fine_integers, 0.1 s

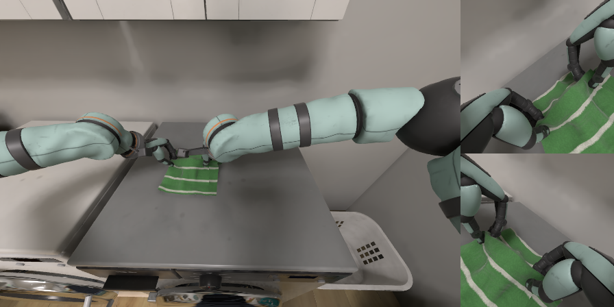R 577 78 134, 1 28 -96, 99 10 4, 1, tips 14 36 102, 17 49 105, 3 51 104. L 580 182 132, -1 -28 -96, -99 16 -3, 1, tips 14 -35 103, 18 -48 104, 4 -50 104. Base. Head 0 24. Camera 247 2 467, 75 0 -67, 0 -100 0
57671,7820,13381,-19639,-21927,-3149,120,1360,3601,10240,1743,4890,10453,320,5072,10406,58048,18154,13172,18921,-22446,3024,122,1403,-3528,10268,1796,-4787,10434,389,-5033,10379,0,0,0,13,4199

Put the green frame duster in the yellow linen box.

57605,7618,15211,-19638,-21915,-3141,0,1478,4601,9838,1696,4060,10139,330,4839,10304,57873,18051,15088,18810,-22510,3010,0,1473,-4558,9848,1739,-4033,10122,389,-4866,10279,1,-14,-1,38,4195
